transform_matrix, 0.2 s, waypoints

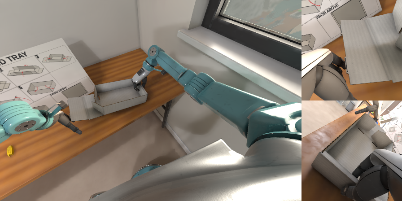R 575 -123 32, -1 6 -100, -12 99 6, 0, tips 17 36 125, 16 56 123, 7 45 59. L 458 228 49, -21 -31 -93, -84 -42 34, 67, tips 15 9 124, 15 -103 125, 6 -43 75. Base. Camera 151 -27 527, 53 -21 -82, -37 -93 0
right matrix: -0.993 -0.116 -0.006 0.575 -0.116 0.991 0.060 -0.123 -0.001 0.060 -0.998 0.032; gripper: 0.000; thumb: 0.017 0.036 0.125; index: 0.016 0.056 0.123; middle: 0.007 0.045 0.059
left matrix: 0.497 -0.840 -0.215 0.458 -0.850 -0.423 -0.313 0.228 0.172 0.338 -0.925 0.049; gripper: 0.067; thumb: 0.015 0.009 0.124; index: 0.015 -0.103 0.125; middle: 0.006 -0.043 0.075
base: 0.000 0.000 0.000

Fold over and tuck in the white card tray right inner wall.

right matrix: -0.995 -0.099 -0.013 0.573 -0.099 0.995 0.012 -0.120 0.012 0.014 -1.000 0.023; thumb: 0.017 0.051 0.120; index: 0.017 0.052 0.122; middle: 0.007 0.045 0.062
left matrix: 0.459 -0.859 -0.229 0.476 -0.873 -0.388 -0.295 0.239 0.164 0.335 -0.928 0.053; index: 0.016 -0.103 0.124
